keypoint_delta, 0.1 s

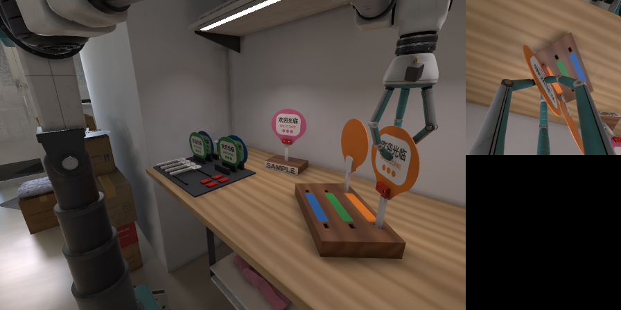R 347 161 447, 1 100 0, -44 0 90, 0, tips 0 -3 198, 6 4 198, -4 3 199. Base. Camera 1209, -1 31 95, 100 4 0

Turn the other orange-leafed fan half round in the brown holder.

R499471500509499478492499520t500517492i479486489m523486488 B500500500
